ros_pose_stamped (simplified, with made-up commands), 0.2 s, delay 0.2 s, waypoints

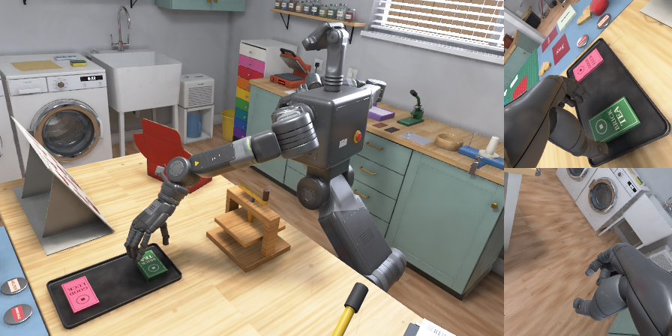R 406 -261 919, 5 1 -100, 94 34 5, 26, tips 15 19 125, 15 75 126, 6 44 74, -10 40 66, -21 39 60. L 58 741 859, -10 1 -99, -13 -99 0, 77, tips 15 -1 125, 21 -93 126, 4 -93 125, -13 -93 122, -28 -95 107. Base. Camera -630 1173 1522, 57 -68 -46, -73 -68 10
right_pose: {position: {x: 0.4062, y: -0.2612, z: 0.9192}, orientation: {x: 0.573, y: 0.819, z: 0.020, w: 0.016}}
right_gripper: {position: 0.0257}
right_thumb: {thumb_x: 0.0153, thumb_y: 0.0189, thumb_z: 0.1247}
right_index: {index_x: 0.0151, index_y: 0.0753, index_z: 0.1259}
right_middle: {middle_x: 0.0062, middle_y: 0.0437, middle_z: 0.0742}
right_ring: {ring_x: -0.0096, ring_y: 0.0404, ring_z: 0.0659}
right_little: {little_x: -0.0214, little_y: 0.0394, little_z: 0.0596}
left_pose: {position: {x: 0.0577, y: 0.7406, z: 0.8590}, orientation: {x: -0.997, y: 0.063, z: 0.053, w: 0.003}}
left_gripper: {position: 0.0766}
left_thumb: {thumb_x: 0.0155, thumb_y: -0.0010, thumb_z: 0.1248}
left_index: {index_x: 0.0213, index_y: -0.0925, index_z: 0.1257}
left_middle: {middle_x: 0.0038, middle_y: -0.0927, middle_z: 0.1254}
left_ring: {ring_x: -0.0129, ring_y: -0.0933, ring_z: 0.1219}
left_little: {little_x: -0.0279, little_y: -0.0945, little_z: 0.1073}
base: {forward: 0.0000, left: 0.0000, turn_left: 0.000}

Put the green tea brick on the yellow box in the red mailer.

right_pose: {position: {x: 0.4062, y: -0.2616, z: 0.9190}, orientation: {x: 0.573, y: 0.819, z: 0.020, w: 0.015}}
right_gripper: {position: 0.0252}
right_thumb: {thumb_x: 0.0154, thumb_y: 0.0180, thumb_z: 0.1238}
right_index: {index_x: 0.0150, index_y: 0.0746, index_z: 0.1254}
right_middle: {middle_x: 0.0061, middle_y: 0.0430, middle_z: 0.0740}
right_ring: {ring_x: -0.0097, ring_y: 0.0395, ring_z: 0.0660}
right_little: {little_x: -0.0209, little_y: 0.0394, little_z: 0.0590}
left_pose: {position: {x: 0.0582, y: 0.7401, z: 0.8493}, orientation: {x: -0.996, y: 0.068, z: 0.053, w: 0.004}}
left_gripper: {position: 0.0774}
left_thumb: {thumb_x: 0.0155, thumb_y: -0.0001, thumb_z: 0.1248}
left_index: {index_x: 0.0212, index_y: -0.0924, index_z: 0.1257}
left_middle: {middle_x: 0.0039, middle_y: -0.0934, middle_z: 0.1253}
left_ring: {ring_x: -0.0128, ring_y: -0.0930, ring_z: 0.1219}
left_little: {little_x: -0.0278, little_y: -0.0947, little_z: 0.1073}
base: {forward: -0.0001, left: 0.0003, turn_left: -0.001}
